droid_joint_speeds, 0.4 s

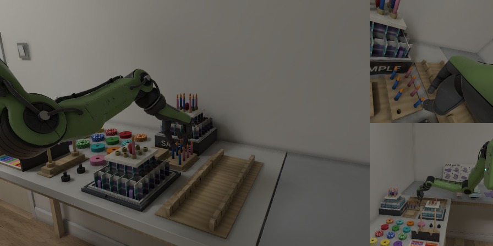R joints 14 29 86 -71 50, 552 -433 82, 9 -3 -100, 66 -74 8, 6, tips 15 32 124, 16 62 126, 7 44 74, -10 40 66. Torso joints 830. Base. Camera -100 -729 367, 88 37 -29, 39 -92 0

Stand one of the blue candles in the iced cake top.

[0.03, -0.04, -0.16, 0.16, -0.07, 0.94, 0.000, 0.000, 0.000, 0.000, 0.000, 0.000, 0.000, 0.000, 0.000, 0.000, 0.000, 0.000, 0.000, 0.000, 0.000, 0.000]
